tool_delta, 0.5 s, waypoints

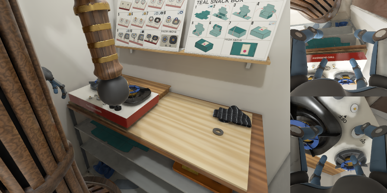R -225 372 872, -2 99 14, -83 -9 55, 122, tips 0 -71 178, 71 0 179, 0 71 178, -71 0 179. L -530 379 711, 9 99 11, -99 10 -10, 120, tips 0 70 179, 69 0 179, 0 -69 179, -69 0 179. Base. Camera 1362, -1 47 88, 100 1 0

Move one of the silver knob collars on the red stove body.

R542546503500500500500t500500500i500500500m500500500r500500500 L500500500500500500501t500500500i500500500m500500500r500500500 B500500500
